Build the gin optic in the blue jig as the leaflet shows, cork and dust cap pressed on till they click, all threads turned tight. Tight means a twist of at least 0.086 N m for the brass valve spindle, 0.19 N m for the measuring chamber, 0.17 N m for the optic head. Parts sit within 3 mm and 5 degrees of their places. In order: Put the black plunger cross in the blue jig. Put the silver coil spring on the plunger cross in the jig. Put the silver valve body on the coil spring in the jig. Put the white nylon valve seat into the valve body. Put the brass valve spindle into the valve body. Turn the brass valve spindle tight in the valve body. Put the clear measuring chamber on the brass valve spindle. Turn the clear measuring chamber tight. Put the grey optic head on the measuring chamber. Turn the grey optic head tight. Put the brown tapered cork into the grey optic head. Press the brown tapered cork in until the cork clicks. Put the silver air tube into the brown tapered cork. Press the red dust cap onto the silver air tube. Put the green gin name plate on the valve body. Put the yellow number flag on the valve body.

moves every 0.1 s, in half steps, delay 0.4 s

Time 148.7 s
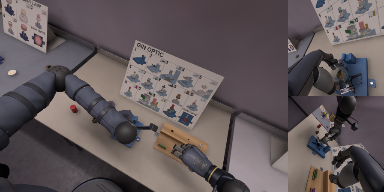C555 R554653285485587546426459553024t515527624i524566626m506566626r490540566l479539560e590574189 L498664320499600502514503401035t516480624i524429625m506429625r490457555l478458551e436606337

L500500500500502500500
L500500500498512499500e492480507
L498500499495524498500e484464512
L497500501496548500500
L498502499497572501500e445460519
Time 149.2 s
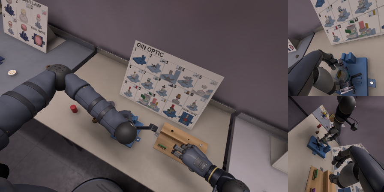C555 R554653285485587546425460553024t515527624i524566626m506566626r490540566l479539560e590574189 L498664320499600502513502401035t516479624i524429625m506429625r490457555l478458551e435606337

L498502499498590499500t499488498
L500500500498602499500
L500500500498610499500
L498502499498610499500e411462502
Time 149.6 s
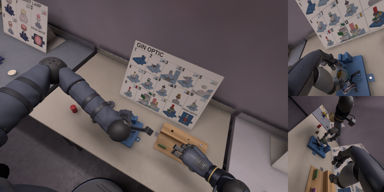C555 R554653285485587546426459553024t515527624i524566626m506566626r490540566l479539560e590575189 L498664320499600500479500402035t517480624i524429625m506430625r490457555l478458551e428598340

L498502499498606499500
L499502497498600499500t498489498e470434498
L500502500499578497500
L500500500499552497500
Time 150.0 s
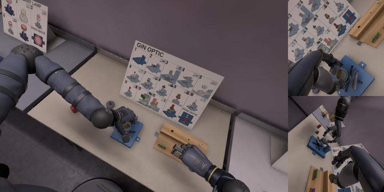C555 R554653285485587546425460553024t515527624i524566626m506566626r490540566l479539560e590575189 L498664320499600500417499445035t517479624i524429625m506429625r490457555l478458551e410590342

L498500499498536499500
L498502499499534502500
L500502500499534502500e543442493
L499502502500532500500e531466494
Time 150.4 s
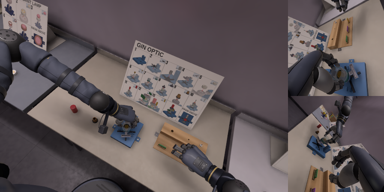C555 R554653285485587546426459553024t515527624i524566626m506566626r490540566l479539560e590575189 L498664320500600500400500500035t515479624i524429625m506429625r490457555l478458551e407578342

L501502503502534501500
L500502500502542501500e469572510
L498502499498552499500e460600511
L497500501498554499500e475596506
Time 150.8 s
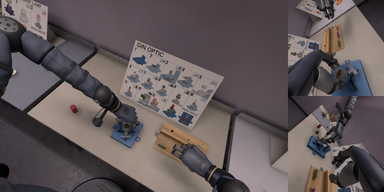C555 R554653285485587546426459553024t515527624i524566626m506566626r490540566l479539560e590574189 L498664320500600500403500524035t515479624i524429625m506429625r490457555l478458551e414567341

L500500500500560500500e496586500
L500502500499580502500
L500502500499598502500
L501500498500596500500
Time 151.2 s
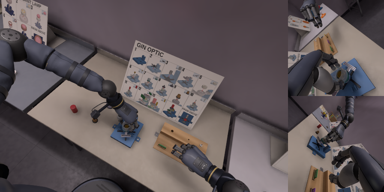C555 R554653285486587546425460553024t515527624i524566626m506566626r490540566l479539560e590575189 L498664320500600500417500555035t515480624i524429625m506429625r490457555l478458551e408584342

L501500498500584500500
L500500500500562500500e555504494
L500500500500540500500
L500500500502520501500
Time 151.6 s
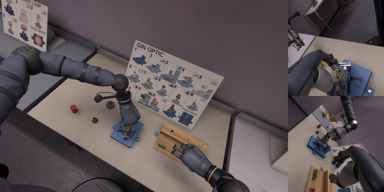C555 R554653285486587546426460553024t515527624i524566626m506566626r490540566l479539560e590575189 L498664320500600500466500594035t515480624i524429625m506430625r490457555l478458551e418595342

hold
hold
Lt499492498i500504499m500503499
L500500500500498500500t500498500i500501500m500501500
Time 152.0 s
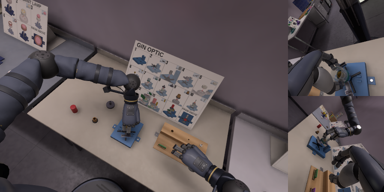C555 R554653285485587546425460553024t515527624i524566626m506566626r490540566l479539560e590575189 L498664319501600499498501600035t515480624i524429625m506429625r490457555l478458551e426596341

L500500500500496500500t500501500i500499500m500499500
L500500500500492500500t500502500i500498500m500498500
L500500500500474500500t500503500i500496500m500496500
L498502499500454500500t500504500i500494500m500495500
L497500501500426500500m500495500r500501502l500501501e436490506
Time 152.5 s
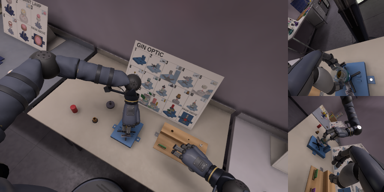C555 R554653285485587546426460553024t515527624i524566626m506566626r490540566l479539560e590575189 L498664320500600500497500600037t516481624i524429625m506429625r490457555l478458551e426596341

L497500501500406500500t500501500r500502506l500502503
L497498501500402500500r500502504l501502506e427472502
L500500500500406500500r500502507l500501504e451444502
L502498501501424498500l501502503e482422501
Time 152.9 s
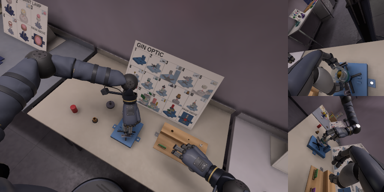C555 R554653285485587546426459553024t515527624i524566626m506566626r490540566l479539560e590575189 L498665319500600500472500596045t515484624i524424625m506424625r490457555l478458551e418595342

L501498498501446498500r500501505l501501503e503422499
L501498498500460500500r500500502e517434497
L500500500500464500500
L497500501500464500500r500500501l500500501
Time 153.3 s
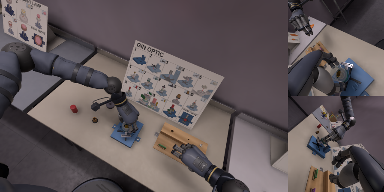C555 R553653285485587546425460553024t515527624i524566626m506566626r490540566l479539560e590574189 L498665320499600500417499556048t515485624i524422625m506422625r490460562l478460556e407584342

L496500498498464499500l500500501
L497500497497458501500
L501500498500446500500
L500500504502440501500
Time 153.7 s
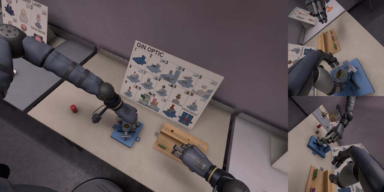C555 R554653285485587546426460553024t515527624i524566626m506566626r490540566l479539560e590575189 L498665320500600501404500528048t515485624i524422625m506422625r490460566l479461559e411571341

Re500502500 L500500504502432501500e488562501
L502498501501414498500
L503498499501400498500e544558500
L501500498502394501500
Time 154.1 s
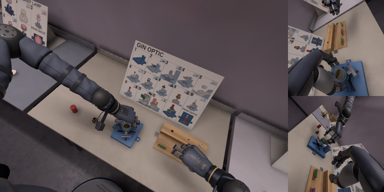C555 R554653285485587546426459553024t515527624i524566626m506566626r490540566l479539560e590575189 L498665319499600500400499494048t515485624i524422625m506422625r490460566l479461559e405582342

L501500498502392501500e597542493
L501502498502392501500
L501502498501400503500e591544482
L500502496499416502500e579526481
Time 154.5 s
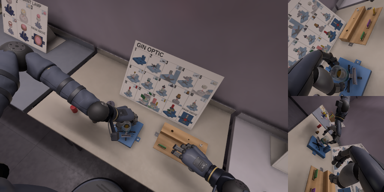C555 R554653285485587546425460553024t515527624i524566626m506566626r490540566l479539560e590575189 L498664320500600499424500435048t515485624i524422625m506422625r490460566l479461559e413594342

L499500497499438502500e561500486
L500500500501468503500
L500500500
hold
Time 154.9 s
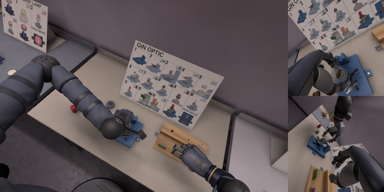C555 R554653285485587546426460553024t515527624i524566626m506566626r490540566l479539560e590575189 L498664320501600500489500401048t515485624i524422625m506422625r490460566l479461559e431602339

hold
hold
Le495518498
Le489534495
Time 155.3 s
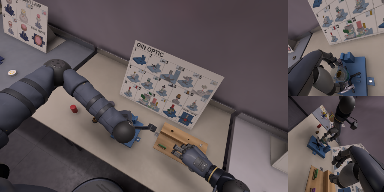C555 R554653285485587546426460553024t515527624i524566626m506566626r490540566l479539560e590575189 L498664320500600500510500401048t515485624i524422625m506422625r490460566l479461559e435601338

Lt500495500i500505500m500505500e490536493
hold
Lt500495500i500505500m500505500
Lt500496500i500505500m500505500
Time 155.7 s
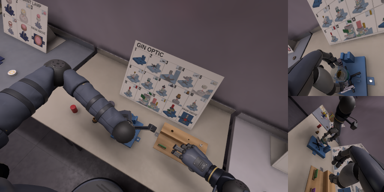C555 R554653285485587546426459553024t515527624i524566626m506566626r490540566l479539560e590575189 L498664319500600500510500400048t515485624i524422625m506422625r490460566l479461559e434604338

Lt500496500i500501500m500505500
Lt500498500i499502500m500501500
L500500500500504500500t500493499i499503499m500502499r500499498l500500499
L500500500500510500500t500489498i499506499m500504498r500500497l500500497
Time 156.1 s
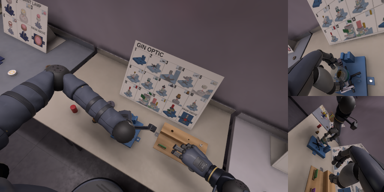C555 R554653285485587546426460553024t515527624i524566626m506566626r490540566l479539560e590575189 L498664320500600500510500400038t515480625i524427626m506428625r490460566l479461559e434607337

L498500499500520500500l501500497
L498500499500542500500t500488498i499507499m500506499r500500497
L500500500498566499500r500500497l501499497
L498500499498582499500e428464518
L498500499500592500500i500507499r500500497
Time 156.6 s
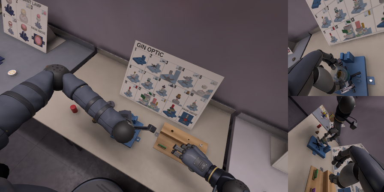C555 R554653285485587546426460553024t515527624i524566626m506566626r490540566l479539560e590575189 L498664320500600500505500400036t516479625i524428625m506428625r490460564l479461557e432606338

L498500499500596500500m500506498r500500497l500500498e416456511
L498500499498596499500
L498502499498596499500r499499497l500500498e431452502
L498502499498594499500
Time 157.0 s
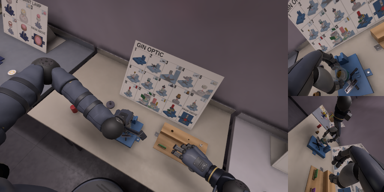C555 R554653285485587546425459553024t515527624i524566626m506566626r490540566l479539560e590575189 L498664320499600500456500410035t516479625i523428626m506428625r491460561l479460554e418599341

L498502499498584499500
L498502499498576499500r500499499l500499499
L498502499497566501500e524424500
L500502500497552501500
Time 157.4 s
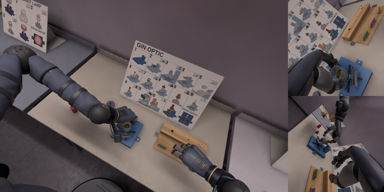C555 R554653285485587546426460553024t515527624i524566626m506566626r490540566l479539560e590575189 L498665320499600501408499461035t516479625i524428626m506429625r490459558l479460552e405589342

L499502502500542500500r500498499l500499500e525466498
L499500502500540500500e499518502
L499500502500540500500e480552504
L498502499500552500500e482584501
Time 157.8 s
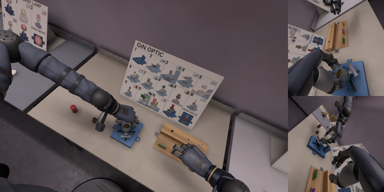C555 R554653285485587546425460553024t515527624i524566626m506566626r490540566l479539560e590575189 L498664320499600500401499513035t515479625i524428626m506429625r490459557l479459551e408575342

L498500499500568500500e494594499
L500500500498580499500
L500502500500588500500
L503502499500592500500
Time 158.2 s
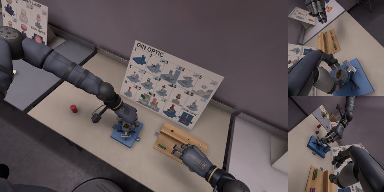C555 R554653285485587546426459553024t515527624i524566626m506566626r490540566l479539560e590575189 L498665320500600500409499542035t515479625i524428626m506429625r490457556l478458551e407584342

L500500500500590500500
L500500500500578500500e570506494
L500500500500558500500
L500500500500538500500
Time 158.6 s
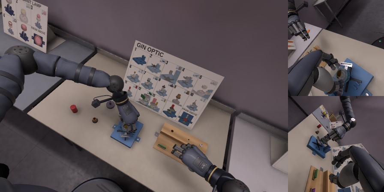C555 R554653285485587546425460553024t515527624i524566626m506566626r490540566l479539560e590575189 L498665320500600500449500586035t515479625i524428626m506429625r490457556l478458551e415596342

hold
L500500500502504501500
hold
hold
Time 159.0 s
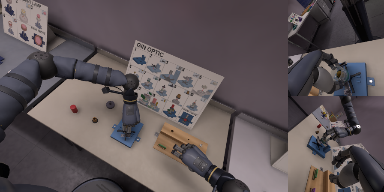C555 R554653285485587546426460553024t515527624i524566626m506566626r490540566l479539560e590575189 L498665320500600499497501600035t516479625i524428626m506429625r490457556l478458551e426597341

Lt500492498i499504499m500503499
Lt500498500i500501500m500501500
L500500500500496500500t500501500i500499500m500499500
L500500500500492500500t500502500i500498500m500498500
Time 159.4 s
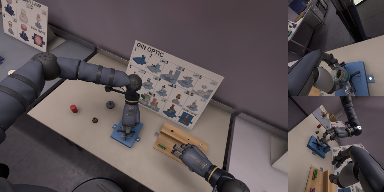C555 R554653285485587546425460553024t515527624i524566626m506566626r490540566l479539560e590575189 L498665320500600500501500600035t516479625i524428626m506429625r490457556l478458551e427597341

L500500500500476500500t500503500i500496500m500496500
L498500499500454500500t500505500i500494500m500495500r500501501l500500501e460494506
L497500501500426500500t500504500i500496500r500503503l501502503
L497500501500406500500t499502500r500502506l501502505e419488505
L498498499499402497500m500499500r500500505l500501503
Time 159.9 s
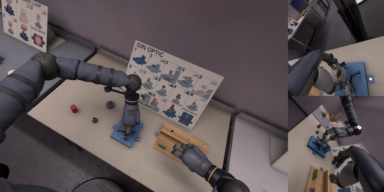C555 R554653285485587546426459553024t515527624i524566626m506566626r490540566l479539560e590575189 L498665320500600500493500600040t516482625i524426626m506426625r490457556l478458551e425597341

L498498499501408498500i499500500r500500503l500501502e438462501
L499498497501420498500t500499500r500500502l500500502e462448501
L501498498501436498500r500500502
L501500498498448499500r500500502l500500502
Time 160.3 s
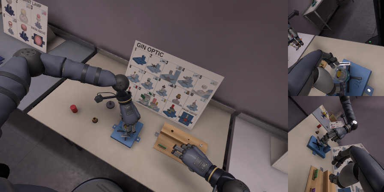C555 R554653285485587546425460553024t515527624i524566626m506566626r490540566l479539560e590575189 L498665320499600500436499577048t515485625i524422626m506422625r490459561l479460555e410594342

L500500500498450499500r500500502l500500502e504456500
L498500499500450500500
L499498497500446500500r500500502
L499500497500442500500r500501501l501500501
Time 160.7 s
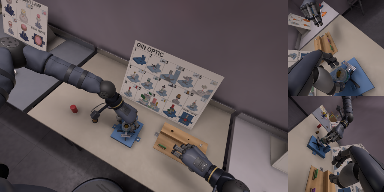C555 R554653285485587546426459553024t515527624i524566626m506566626r490540566l479539560e590575189 L498665320500600500407500537047t515485625i523422626m506422625r490459564l478460557e404585342

L502498501500442500500
L501500503500430500500
L502500501502410501500e529554500
L503500499503398499500
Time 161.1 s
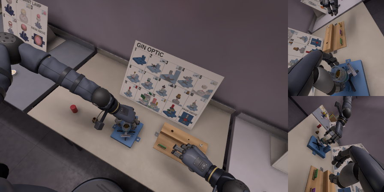C555 R554653285485587546426459553024t515527624i524566626m506566626r490540566l479539560e590575189 L498665319499600500400499498047t515484625i523422626m506422625r490459566l478461559e403585342

L503498499503394499500e578548498
L503500499500392500500
L503502499499392502500e601548484
L501502498501400503500e594540481
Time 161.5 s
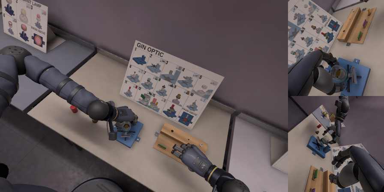C555 R554653285486587546425460553024t515527624i524566626m506566626r490540566l479539560e590575189 L498665320500600500420500441047t515484625i523422626m506422625r490460566l479461559e408597342

L499500497501416503500e582510484
L499500497501442503500e559488491
L500500500501474503500
hold
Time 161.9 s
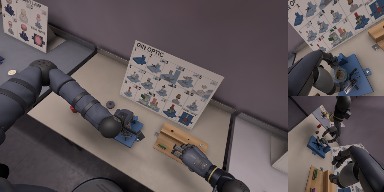C555 R554653285485587546426460553024t515527624i524566626m506566626r490540566l479539560e590575189 L498665320501600500484500401047t515484625i523422626m506422625r490460566l479461559e426606339

L497500501499500502500
hold
hold
Lt500494500i500506500m500505500e504490502
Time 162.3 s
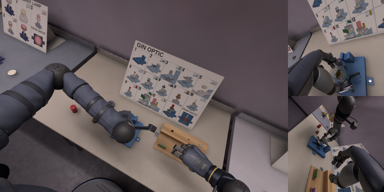C555 R554653285485587546426459553024t515527624i524566626m506566626r490540566l479539560e590575189 L498665320500600500510500401047t515484625i523422626m506422625r490460566l479461559e434605337

hold
Li500506500m500505500
Lt500495500m500505500
L500500500500502500500t500497499m500501499
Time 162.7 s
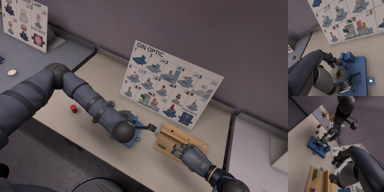C555 R554653285485587546426460553024t515527624i524566626m506566626r490540566l479539560e590575189 L498665320500600500510500401045t515483625i523423626m506423625r490460566l479461559e434604338

L501500498500504500500t500492498i500504499m500503499r500500498l500500499
L501500498500508500500t501488497i500506498m500504498r500500497l500500497
L500500500500518500500m500505499e491486505
L498500499500540500500t500489498i499507499m500506499r500500497l501500497
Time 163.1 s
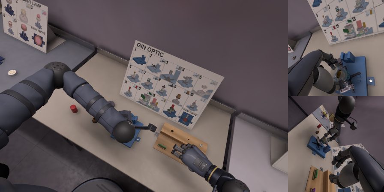C555 R554653285485587546425460553024t515527624i524566626m506566626r490540566l479539560e590575189 L498665320500600500510500400038t515480625i524427626m506427626r490460566l479461559e434604338

L498500499500564500500r500500497l501499498
L497500501498582499500l501499498e431462517
L497500501498592499500r500500497l500500498
L498500499500594500500e418456512
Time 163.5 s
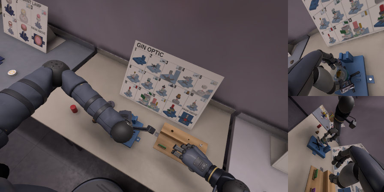C555 R554653285485587546426459553024t515527624i524566626m506566626r490540566l479539560e590575189 L498665319500600500494500400036t516478624i524427625m506427625r490460563l479461556e432601339

L498500499500596500500r500499497l500500498
L500500500498596499500
Re500498500 L498500499498594499500e450448499
L498502499498588499500r499499499l500499499
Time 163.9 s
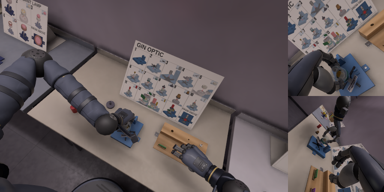C555 R554653285485587546425460553024t515527624i524566626m506566626r490540566l479539560e590575189 L498665320499600500435500424036t516478624i523427626m506428625r491460559l479460554e416593342

L499502497498582499500
L501500498496566498500e538410493
L500500500498544499500r500499499l500499499
L501500503500528500500e544440489
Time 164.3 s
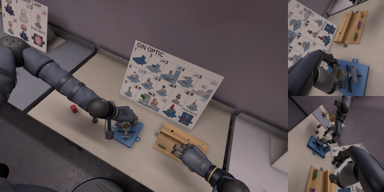C555 R554653285485587546426460553024t515527624i524566626m506566626r490540566l479539560e590575189 L498665320499600501401499483036t516478624i523428626m506428625r490459557l479460552e406582342

L499500502500524500500e532468492
L500500500500524500500
L500500500500524500500
L500500500500524500500
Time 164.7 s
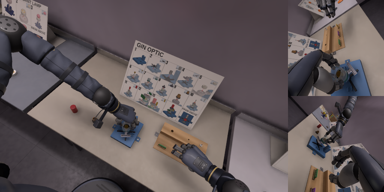C555 R554653285485587546426460553024t515527624i524566626m506566626r490540566l479539560e590575189 L498665320500600500402500519036t515479624i523428626m506428625r490458556l478458551e415566340

L500500500500526500500e465564509
L501500498500540500500e471586507
L500500500500562500500e481602503
L499500502500578500500
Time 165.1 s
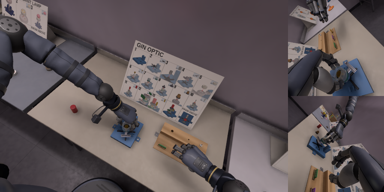C555 R554653285485587546425460553024t515527624i524566626m506566626r490540566l479539560e590575189 L498665320500600500407500536036t516479624i523428626m506428625r490458556l478458551e412572342

L499502502500588500500
L503500499500592500500
L503500499500588500500e572520495
L501500498500578500500
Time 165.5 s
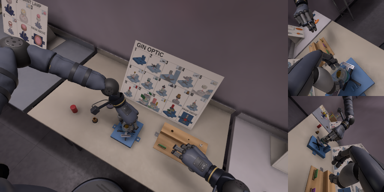C555 R554653285486587546425460553024t515527624i524566626m506566626r490540566l479539560e590575189 L498665320500600500429500571036t516479624i523428626m506428625r490458556l478458551e409590342

L500500500500558500500
L500500500502538501500e539494496
L500500500502518501500
hold
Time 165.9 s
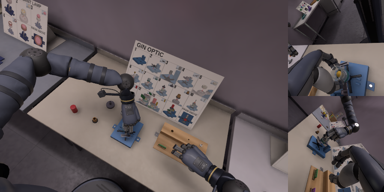C555 R554653285485587546426460553024t515527624i524566626m506566626r490540566l479539560e590575189 L498665320500600499484501599036t516479624i523428626m506428625r490458556l478458551e423595341

hold
Lt499492499i500504499m500503499r500499500
Lt500498500i500501500m500501500r500499500
L500500500500498500500t500501500i500499500m500499500r500501500
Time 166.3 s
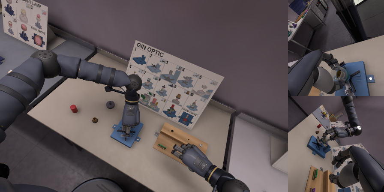C555 R554653285485587546425460553024t515527624i524566626m506566626r490540566l479539560e590575189 L498665320500600500501500600036t516479624i523428626m506428625r490458556l478458551e428594341

L500500500500492500500t500502500i500497500m500497500r500501500
L500500500500474500500t500503500i500496500m500496500
L498500499500452500500t500504500i500495500m500495500r500500501l500500501
L496500500500426500500t499503500i500497500m500497500r500500503l500502504e433490507
L497500501500406500500r500501503l500501503
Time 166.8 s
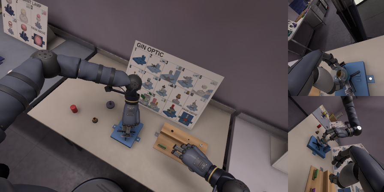C555 R554653285485587546426459553024t515527624i524566626m506566626r490540566l479539560e590575189 L498665320500600500499500600039t516481625i524426626m506426625r490458556l478458551e427594341

L497500501500404500500r500501507l501502505
L498500499501410498500r500501505l500500503e445454501
L501498498501422498500r500500504l500500503
L501496498500440500500r500500502l500500502
